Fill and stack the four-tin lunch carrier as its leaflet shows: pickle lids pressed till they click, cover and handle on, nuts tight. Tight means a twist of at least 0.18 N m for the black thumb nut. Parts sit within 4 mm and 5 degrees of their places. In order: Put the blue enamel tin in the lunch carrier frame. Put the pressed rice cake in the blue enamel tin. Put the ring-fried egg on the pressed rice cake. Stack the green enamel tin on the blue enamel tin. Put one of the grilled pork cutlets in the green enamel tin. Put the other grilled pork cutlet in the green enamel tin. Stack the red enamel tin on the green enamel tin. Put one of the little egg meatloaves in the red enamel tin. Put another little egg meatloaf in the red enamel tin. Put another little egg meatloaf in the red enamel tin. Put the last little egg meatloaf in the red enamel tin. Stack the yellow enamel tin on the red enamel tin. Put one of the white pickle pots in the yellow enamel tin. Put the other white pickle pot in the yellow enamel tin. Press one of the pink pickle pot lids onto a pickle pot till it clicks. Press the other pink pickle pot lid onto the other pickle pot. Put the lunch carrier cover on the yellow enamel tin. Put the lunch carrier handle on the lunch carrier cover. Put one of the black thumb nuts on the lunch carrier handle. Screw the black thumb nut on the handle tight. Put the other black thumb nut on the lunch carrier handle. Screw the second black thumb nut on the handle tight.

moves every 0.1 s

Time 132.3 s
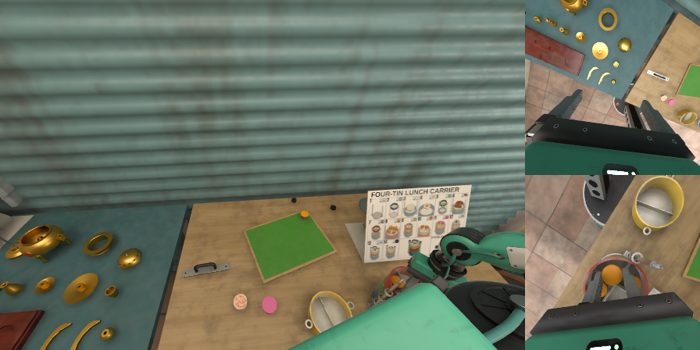C540 R607659298484597483425499566037e654540251 L363576311500600499594500533110e357502219 E480540

R500520499
R500515499
R500508499
R501503499
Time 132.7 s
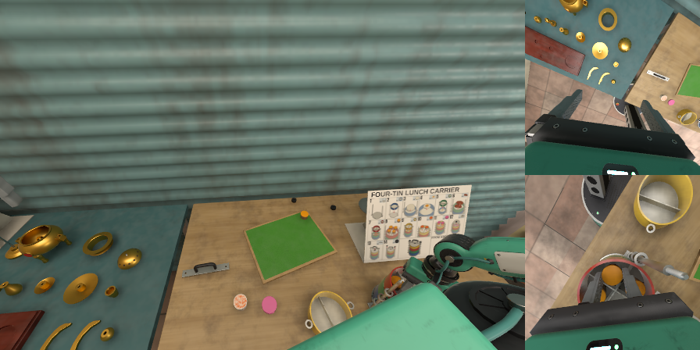C540 R607665298484597483425499566037e654543257 L363576311500600499594500533110e357502219 E480540

R500500499500500500510
R500499499500500500504
hold
R500500499
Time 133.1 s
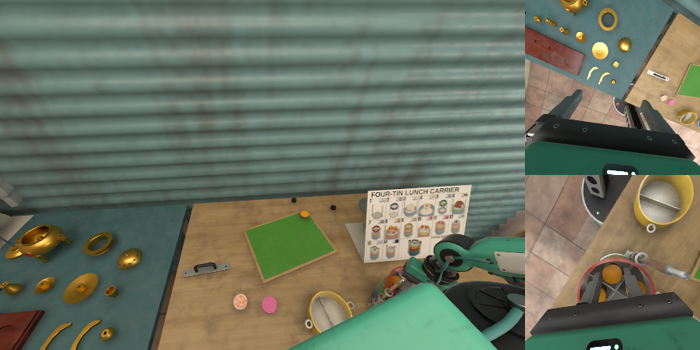C540 R607665298484597483425499566041e655543257 L363576311500600499594500533110e357502219 E480540

hold
hold
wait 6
R500492499e500501493
R500485499
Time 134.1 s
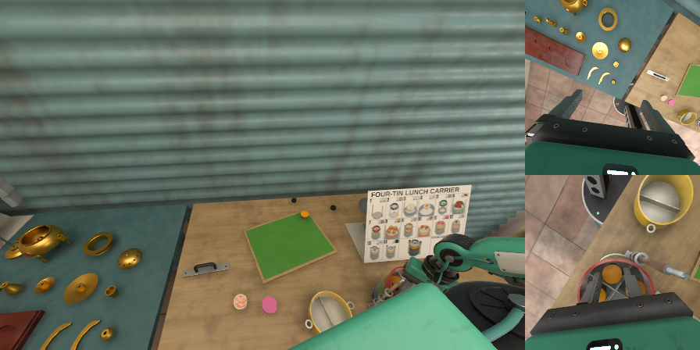C540 R607664298484597483425500566041e655543256 L363576311500600499594500533110e357502219 E480540

R500478499
R498474501
R492478510501500499500
R486485522503500498500
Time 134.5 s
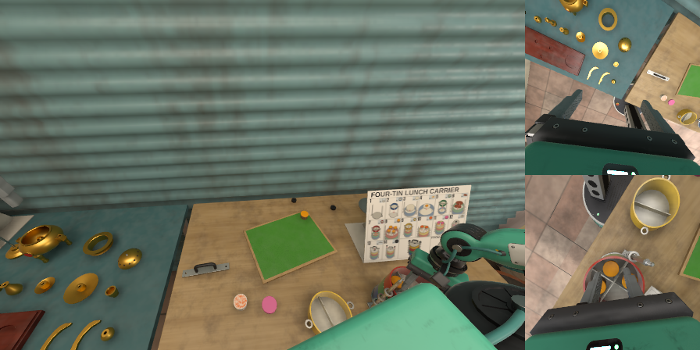C540 R606655300485597484425499566041e654540251 L363576311500600499594500533110e357503220 E480540

R479496535504500497500e503521526
R475505544504500496513
R473509548505500495500
R472510548505500495500
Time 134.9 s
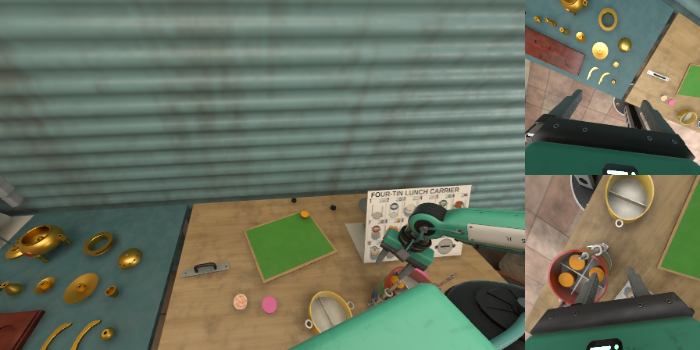C540 R595656319491599490425500566054e654551267 L363576311500600499594500533110e357503219 E480540

R472510547505500496500
R472510547506500496500
R471510548506500496500
R471510548505500496500
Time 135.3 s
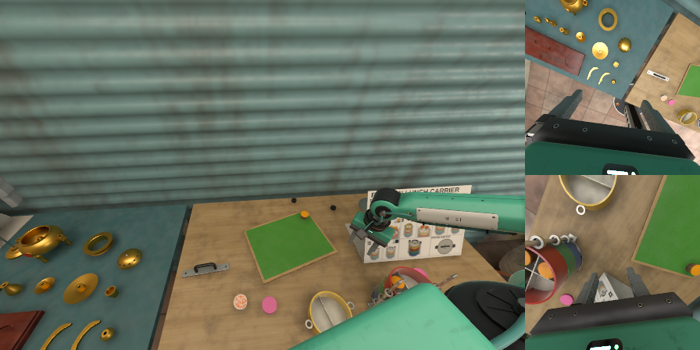C540 R583661340497600497425500566054e649563289 L363576311500600499594500533110e357502219 E480540

R471510549505500495500
R472510548506500495500e472524545
R472510548506500496500e470518543
R472509548506500496500e467518541
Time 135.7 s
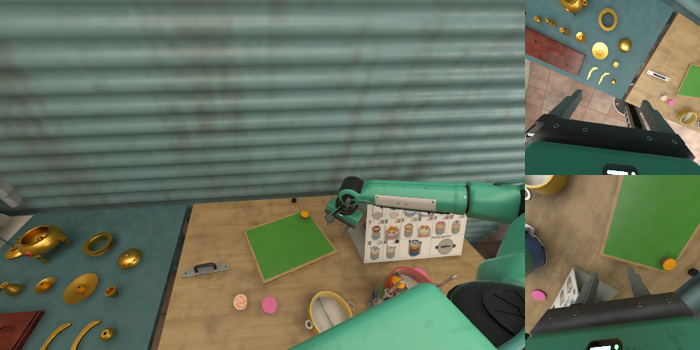C540 R570666362504600504425500566054e638574309 L363576311500600499594500533110e357502219 E480540

R472510548506500495500
R472511548506500495500
R472513548506500496500
R474517545505500496500
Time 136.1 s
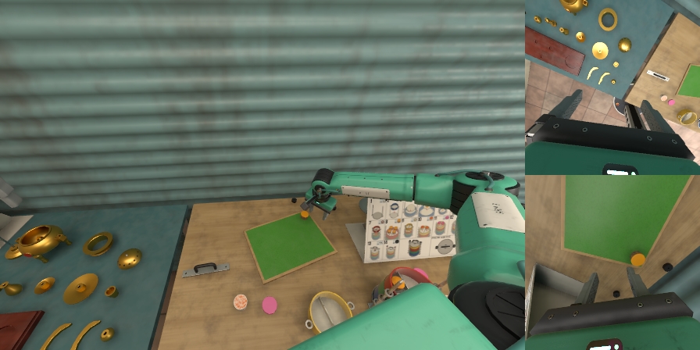C540 R558671384511599512426500567054e621582325 L363576310500600499594500533110e358502218 E480540

R480523536504500496500
R485528526504500498500
R492524515503500499500
R499517504
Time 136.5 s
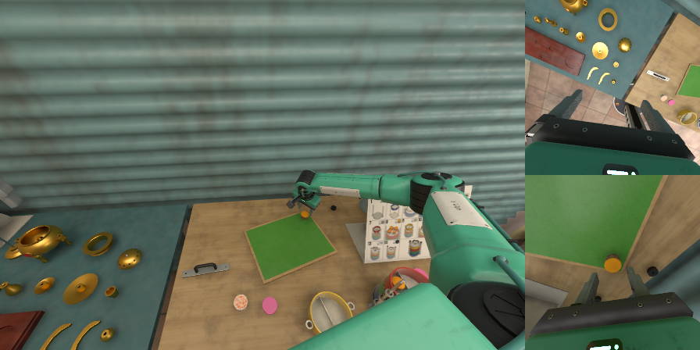C541 R551682397515598516426501567054e608590332 L363576310500600499594500533110e358502218 E480540

R501508500
hold
hold
hold
hold
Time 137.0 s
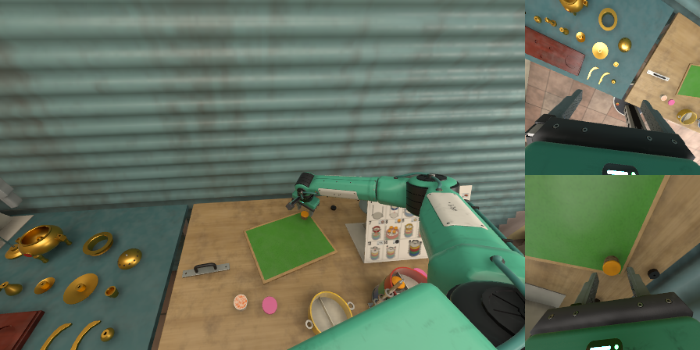C540 R551684397515597517426500567054e607591333 L363576310500600499594500533110e358502218 E480540

R501501499
R501503499
R501504499
R501504499
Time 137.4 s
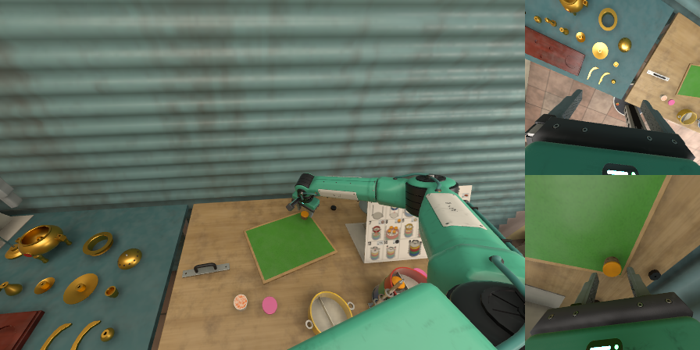C540 R551686397515597517426500567054e607591333 L363576310500600499594500533110e358502218 E480540

R501505499
R501505500
R500504500
R500504499
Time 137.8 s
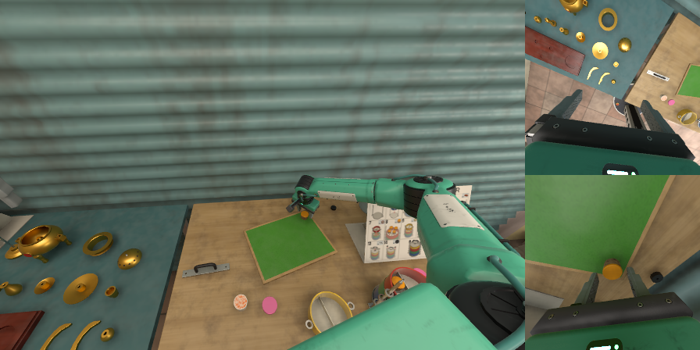C540 R551688397515597517426500567054e606593333 L363576310500600499594500533110e358502218 E480540

R500505499
R500505499
R501504499
R501502499
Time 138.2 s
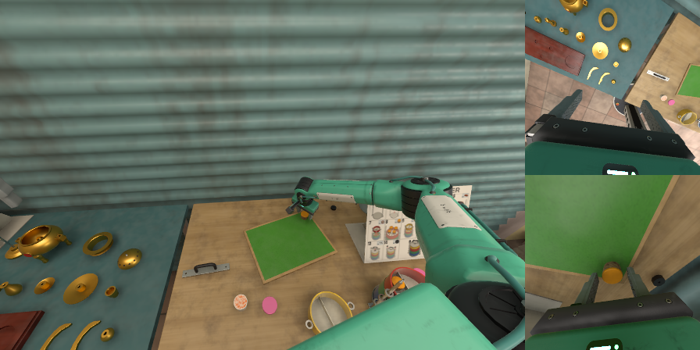C540 R551691397515597517426500567054e605594333 L363576310500600499594500533110e358502218 E480540

hold
hold
hold
R501499499500499500474
hold
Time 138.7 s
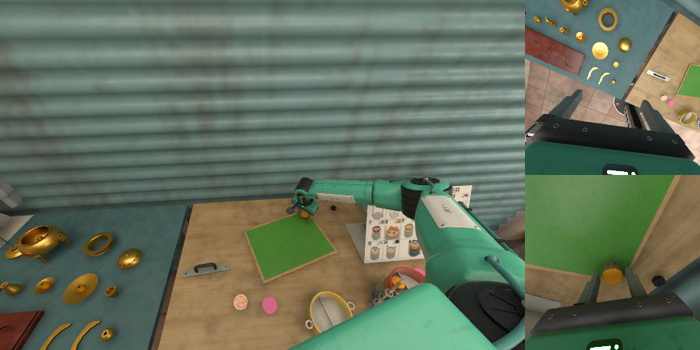C540 R551691397515597517425500566038e605594333 L363576310500600499594500533110e358502218 E480540

hold
R500499499
R500495499
R500489499
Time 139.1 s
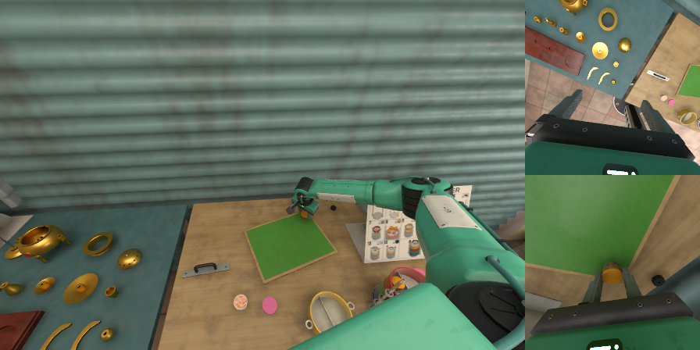C540 R551690397515597517425500566036e606594332 L363576310500600499594500533110e358502218 E480540

R502480497
R505471492
R514468482500501500500
R524470470
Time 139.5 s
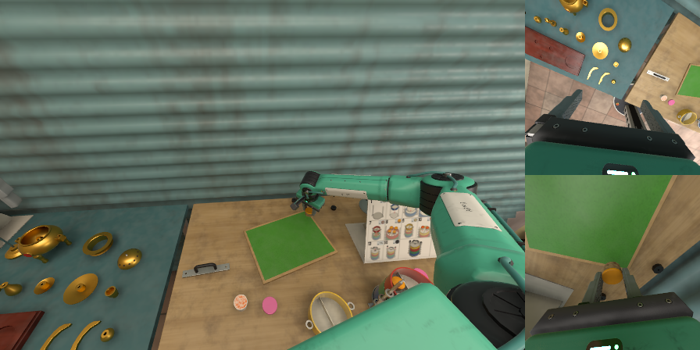C541 R556678391515597517426500567036e613588330 L363576310500600499594500533110e358502218 E480540

R531474461
R535477457e539478472
R537479455e538478468
R536480455e536478465
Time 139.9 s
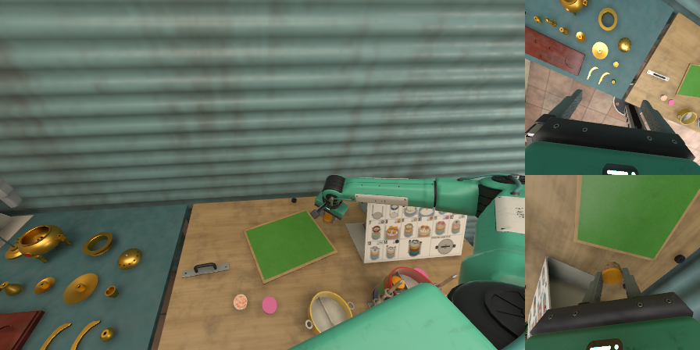C540 R570668373515597517426500567036e631578316 L363576310500600499594500533110e357503218 E480540

R535481456
R536480455500501500500
R536480454
R536480455
